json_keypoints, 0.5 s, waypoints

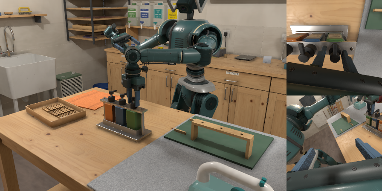R 393 -53 316, -36 88 -32, 93 31 -22, 110. L 537 415 149, 0 0 -100, -31 95 0, 41. Base. Camera 883 1449 565, -33 -88 -33, -93 36 -1
{"right": {"points": [436.6, -158.4, 354.4, 332.7, -73.4, 330.2, 453.2, -33.5, 302.0]}, "left": {"points": [536.9, 415.7, 269.0, 527.2, 444.2, 148.9, 546.3, 386.2, 149.1]}, "base": [0.0, 0.0, 0.000]}

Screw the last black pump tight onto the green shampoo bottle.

{"right": {"points": [436.7, -158.4, 354.1, 332.8, -73.3, 329.9, 453.3, -33.5, 301.7]}, "left": {"points": [536.2, 416.8, 281.9, 525.6, 447.6, 161.7, 546.9, 384.7, 162.1]}, "base": [-0.1, 0.1, 0.000]}
